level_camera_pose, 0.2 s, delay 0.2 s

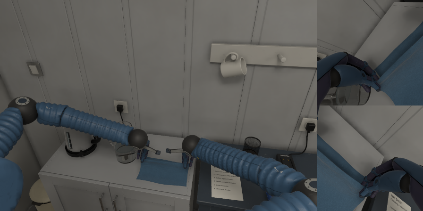R 102 886 826, -9 100 -2, 19 4 98, 0, tips 14 32 144, 24 44 143, 7 45 142, -10 42 138. L -112 886 872, -16 99 -1, -19 -4 -98, 0, tips 14 -34 144, 23 -47 142, 6 -46 143, -10 -42 138. Camera 949, -2 54 84, 100 3 0
R526721456491600498519504598000t500500500i500500500m500500500r500500500 L472722468484599499481496402000t500500500i500500500m500500500r500500500

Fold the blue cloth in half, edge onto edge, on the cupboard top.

R525706449491600497519504598000t503532494i494481490m499491495 L471706460484599499481496402000t504468494i496515492m499510494
